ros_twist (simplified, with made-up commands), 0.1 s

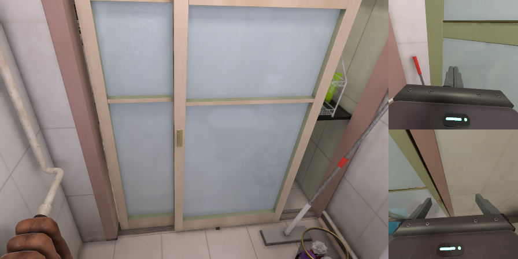R 499 -399 1195, 82 0 -57, 0 -100 0, 109. L 722 740 1344, 90 44 0, 44 -90 0, 0. Camera 1818 22 1556, -82 13 -56, 13 99 4

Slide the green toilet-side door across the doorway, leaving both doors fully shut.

right_twist: {linear: {x: 0.000, y: 0.000, z: 0.000}, angular: {x: 0.00, y: 0.00, z: 0.00}}
right_gripper: {position: 0.109}
left_twist: {linear: {x: 0.035, y: 0.005, z: -0.007}, angular: {x: 0.00, y: 0.00, z: 0.00}}
left_gripper: {position: 0.005}
